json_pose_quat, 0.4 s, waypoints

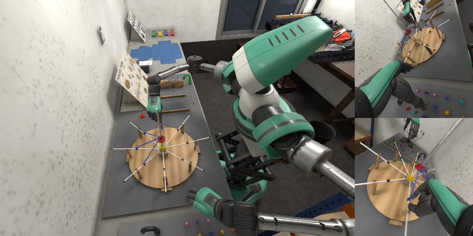R 515 -131 138, -7 9 -99, 18 98 8, 5, tips 15 33 124, 15 61 126, 6 44 74, -10 40 66, -21 39 59. L 379 349 177, 0 1 -100, -57 82 1, 96, tips 15 12 123, 21 -106 124, 4 -106 125, -12 -107 122, -28 -104 102. Base. Camera 494 516 826, -8 -68 -73, -99 14 -2
{"right": {"position": [0.515, -0.131, 0.138], "rotation": [0.038, -0.091, -0.994, -0.042], "gripper": 0.005, "thumb": [0.015, 0.033, 0.124], "index": [0.015, 0.061, 0.126], "middle": [0.006, 0.044, 0.074], "ring": [-0.010, 0.040, 0.066], "little": [-0.021, 0.039, 0.059]}, "left": {"position": [0.379, 0.349, 0.177], "rotation": [0.001, -0.299, 0.954, 0.003], "gripper": 0.096, "thumb": [0.015, 0.012, 0.123], "index": [0.021, -0.106, 0.124], "middle": [0.004, -0.106, 0.125], "ring": [-0.012, -0.107, 0.122], "little": [-0.028, -0.104, 0.102]}, "base": [0.000, 0.000, 0.000]}

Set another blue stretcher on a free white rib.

{"right": {"position": [0.477, -0.285, 0.162], "rotation": [0.010, -0.302, -0.953, -0.006], "gripper": 0.004, "index": [0.015, 0.061, 0.125]}}
